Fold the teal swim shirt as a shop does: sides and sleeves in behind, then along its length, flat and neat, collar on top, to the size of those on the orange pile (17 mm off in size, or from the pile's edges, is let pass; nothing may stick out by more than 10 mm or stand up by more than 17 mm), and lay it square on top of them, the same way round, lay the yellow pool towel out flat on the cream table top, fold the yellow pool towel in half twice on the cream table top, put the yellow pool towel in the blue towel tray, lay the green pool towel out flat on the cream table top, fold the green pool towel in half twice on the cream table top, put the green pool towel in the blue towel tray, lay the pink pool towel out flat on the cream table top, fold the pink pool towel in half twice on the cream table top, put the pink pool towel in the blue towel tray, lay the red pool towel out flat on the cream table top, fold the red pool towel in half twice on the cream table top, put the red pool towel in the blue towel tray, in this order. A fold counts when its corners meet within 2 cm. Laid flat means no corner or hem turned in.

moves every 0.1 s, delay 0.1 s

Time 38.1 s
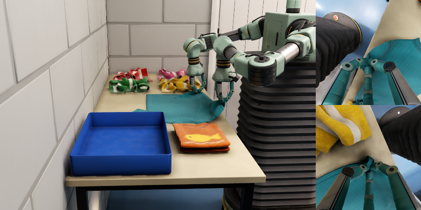C518 R550616672515599501553493415003t500495646i509506645m491508646e568562736 L569606599506600501445504417002t500507647i507493647m491494646e589559533

R496497501500500492500 L482488500500498496500
R496497501500500492500 L480489501500498495500
R496497501501500491500 L479490500500498495500
R496497500501500492500 L479491500500497494500
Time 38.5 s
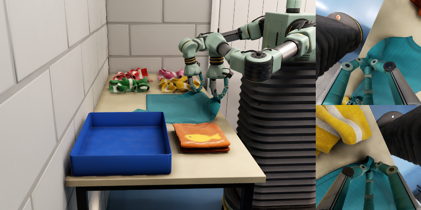C518 R548616672524597502552489415003t500495646i509506645m491508646e567560734 L563602599511599501447507415002t500507647i507493647m491494646e586555535

R496497500501500492500 L479491500500498495500
R497497501501500493500 L481492500500498495500
R497497501501500493500 L482493500500498496500
R498498500500500494500 L485495500500498496500
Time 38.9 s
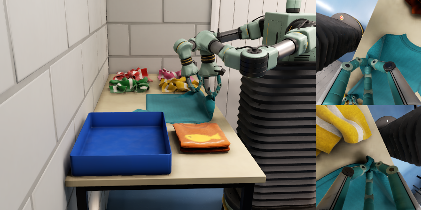C518 R547615672532595503551485415003t500495646i509506645m491508646e565559731 L556600599517599502450510414002t500507647i507493647m491494646e583552538

R498498500500500495500 L487495500500498497500
L492496500500499498500
hold
hold
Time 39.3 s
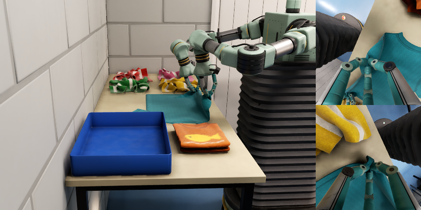C518 R546615672537593503550482415003t500495646i509506645m491508646e564558729 L552599599520598502452512413002t500507647i507493647m491494646e581550541

hold
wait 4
R503499501 L503499501 B502500500
R505499501 L505499501 B504500500
R507499501 L507500501 B505500500
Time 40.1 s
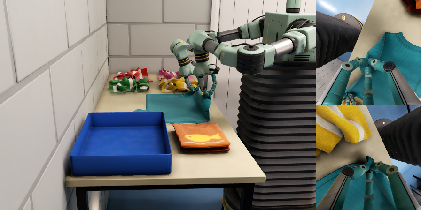C518 R546615672537593503550482415003t500495646i509506645m491508646e564557729 L552599599520598502452512413002t500507647i507493647m491494646e580550541

R509499501500500499500 L509500500 B507500500
R512499501 L512499501 B509500500
R514499501 L514498501 B510500500
R516499501 L516499501 B511500500
